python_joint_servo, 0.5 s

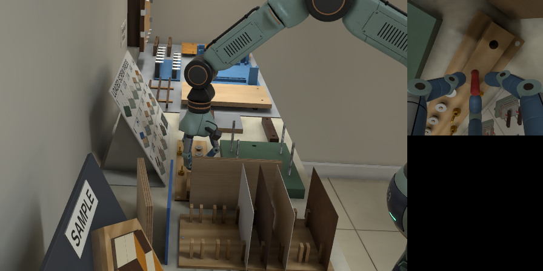R joints 7 54 75 0 46 -16, 605 -80 66, 0 0 -100, 99 15 0, 29, tips 0 -23 147, 20 12 146, -20 12 147. Torso joints 321. Base. Camera 473 1139 671, 9 -91 -40, -99 -12 7
arm.servo_j([0.128, 0.944, 1.318, 0.008, 0.807, -0.284])
arm.gripper.move(0.029)
arm.move_thumb(0.000, -0.023, 0.147)
arm.move_index(0.020, 0.012, 0.146)
arm.move_middle(-0.020, 0.012, 0.147)
torso.move(0.321)
base.move(0.000, 0.000, 0.000)

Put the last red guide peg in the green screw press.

arm.servo_j([0.128, 0.946, 1.317, 0.008, 0.806, -0.284])
arm.gripper.move(0.001)
arm.move_thumb(0.000, -0.006, 0.144)
arm.move_index(0.004, 0.002, 0.143)
arm.move_middle(-0.002, 0.002, 0.142)
